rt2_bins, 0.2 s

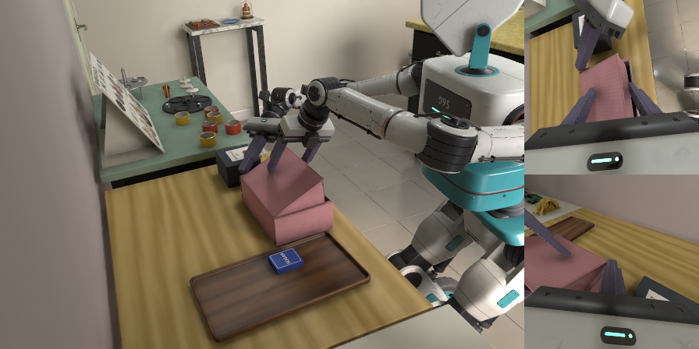R 660 -118 94, 61 61 -50, 64 -75 -13, 0. L 555 -46 116, 30 -37 -88, -95 -19 -24, 80. Base. Camera 777 951 673, -13 -86 -49, -98 20 -8

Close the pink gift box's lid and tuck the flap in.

0 128 128 128 128 128 128 255 124 127 136 128 128 128 88 128 128 128
